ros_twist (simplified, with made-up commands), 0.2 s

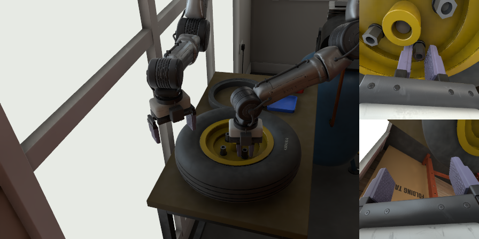R 523 -220 265, 0 0 -100, -70 71 0, 94. L 392 -50 113, 0 0 -100, -22 98 0, 24. Camera 1198 94 837, -74 -32 -59, -33 94 -10

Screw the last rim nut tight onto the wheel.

right_twist: {linear: {x: 0.000, y: 0.000, z: 0.000}, angular: {x: 0.00, y: 0.00, z: 0.00}}
right_gripper: {position: 0.094}
left_twist: {linear: {x: -0.001, y: 0.008, z: 0.001}, angular: {x: 0.04, y: -0.01, z: 2.23}}
left_gripper: {position: 0.024}
